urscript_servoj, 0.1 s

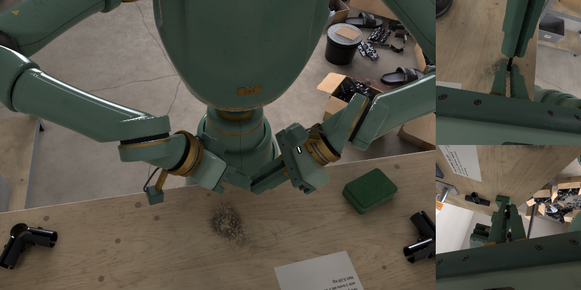R joints 98 49 -100 108 133 -53 115, 453 -86 157, 0 70 -71, -84 -39 -38, 9. L joints 74 28 -76 102 -106 60 -41, 453 -54 135, 1 -75 -66, -100 -1 -1, 8. Torso joints 366. Camera 832 -185 759, -61 10 -79, 16 99 -1
servoj([1.7045, 0.8617, -1.7441, 1.8878, 2.3263, -0.9330, 2.0107]) # right
rq_move(234) # right
servoj([1.2889, 0.4863, -1.3201, 1.7735, -1.8548, 1.0508, -0.7160]) # left
rq_move(236) # left
set_torso([0.366])

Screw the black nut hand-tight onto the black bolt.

servoj([1.8001, 0.8485, -1.8629, 1.8869, 2.3938, -0.8663, 2.4148]) # right
rq_move(199) # right
servoj([1.2925, 0.4875, -1.3185, 1.7762, -1.8535, 1.0532, -0.7159]) # left
rq_move(254) # left
set_torso([0.365])
